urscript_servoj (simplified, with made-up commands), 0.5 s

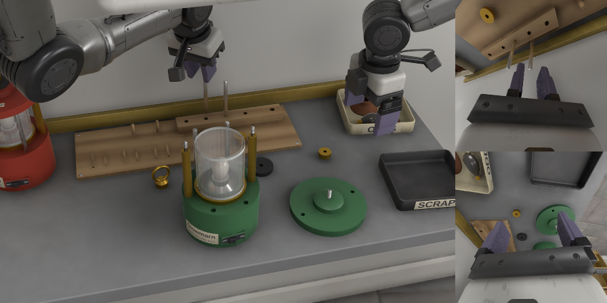R joints 25 58 -88 113 33 -59 -30, 240 -289 130, 0 1 -100, -98 -18 0, 87. L joints 21 6 -54 77 17 -71 11, 443 -19 130, 20 -17 -96, 64 77 0, 26. Torso joints 644. Base. Camera -558 140 786, 74 -16 -65, -21 -98 0
right: servoj([0.4413, 1.0158, -1.5287, 1.9643, 0.5683, -1.0312, -0.5216])
right: rq_move(19)
left: servoj([0.3668, 0.1057, -0.9419, 1.3511, 0.3048, -1.2347, 0.1881])
left: rq_move(186)
set_torso([0.644])
set_base([0.000, 0.000, 0.0000])

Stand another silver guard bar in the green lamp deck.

left: servoj([0.3615, 0.0767, -0.9463, 1.2311, 0.2897, -1.1362, 0.1759])
set_base([0.000, 0.000, -0.0003])
